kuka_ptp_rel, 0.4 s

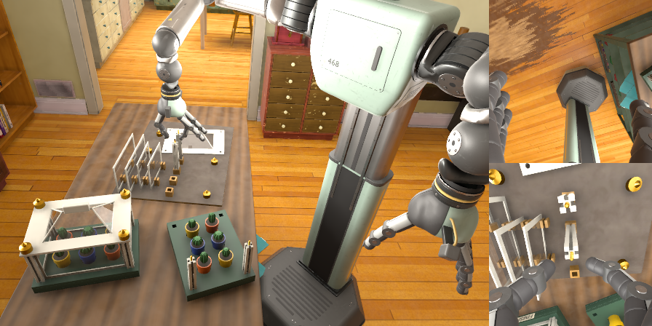R joints 104 76 -125 111 -69 -4 -11, 414 -435 176, 0 1 -100, -70 71 0, 32, tips 0 -26 145, 23 103 129, 0 24 147, -23 103 129. L joints 144 60 -140 116 -80 22 -110, 448 382 378, -1 0 -100, 40 -92 0, 126, tips 0 76 145, 23 -74 147, 0 -74 147, -23 -74 147. Torso joints 925. Base. Camera 931 440 847, -56 -56 -61, -74 67 6

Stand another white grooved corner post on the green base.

R: PTP_REL {A1 -4.08, A2 -1.02, A3 0.18, A4 -1.06, A5 3.17, A6 -1.94, A7 -1.08}
R: GRIP(31.7)
L: PTP_REL {A1 0.40, A2 -0.15, A3 0.14, A4 -0.17, A5 -0.39, A6 0.47, A7 -0.16}
SET_torso({t1 -4.0})
